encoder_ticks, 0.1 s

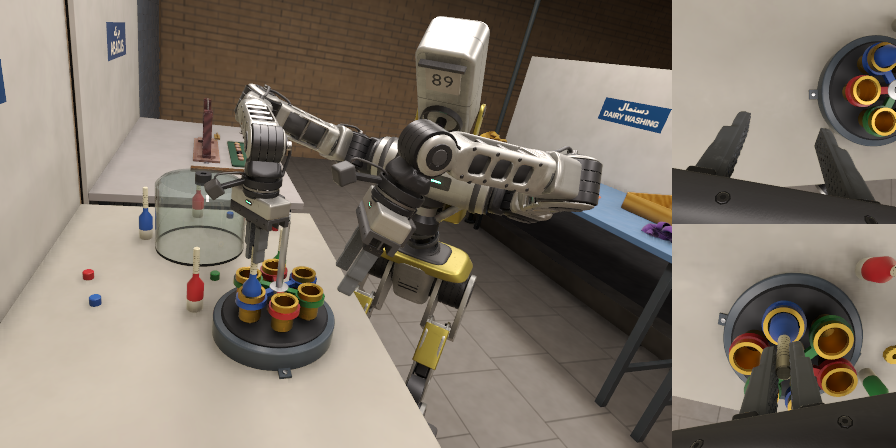R joints 114 34 -111 83 -70 86 60, 508 -184 199, 0 1 -100, -27 -96 -1, 12. L joints 113 14 -102 58 -62 77 -17, 578 28 277, 17 -30 -94, -87 -50 0, 60. Torso joints 330. Base. Camera 1072 220 571, -84 -38 -39, -46 87 16
3341,2435,791,2989,1254,3024,2732,12,3333,2203,885,2711,1343,2924,1855,60,330,0,0,2048

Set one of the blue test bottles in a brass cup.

3334,2437,789,2993,1249,3016,2734,30,3333,2203,885,2711,1343,2924,1855,60,330,0,0,2048
